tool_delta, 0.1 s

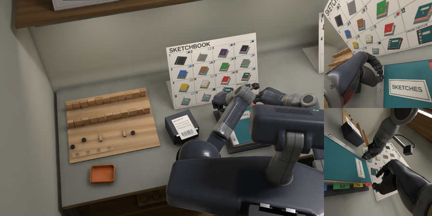R 377 1325 1096, -31 83 46, -86 -45 24, 9, tips 15 30 124, 15 64 126, 6 44 74, -10 40 66, -21 39 60. L 223 1362 1099, 1 100 0, 61 0 -79, 19, tips 16 -30 124, 24 -64 125, 6 -64 125, -10 -42 56, -22 -42 51. Base. Camera 1422, -3 77 63, 100 4 0

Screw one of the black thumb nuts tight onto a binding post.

R500500500t500500500i500500500m500500500r500500500l500500500 L501500501501499452499t500498500i500500500m500501500r500500500l500500500 B500500500
